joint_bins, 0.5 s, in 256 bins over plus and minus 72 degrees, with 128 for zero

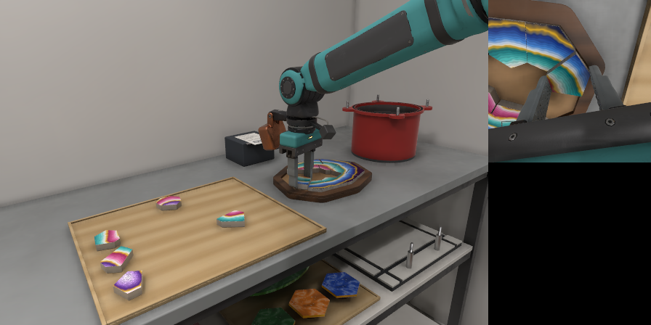R joints 4 -7 120 0 67 -10, 553 -30 39, 0 0 -100, -12 99 0, 51. Camera 23 556 359, 74 -58 -33, -63 -78 -4

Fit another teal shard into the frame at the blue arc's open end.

128 128 129 128 127 128 94
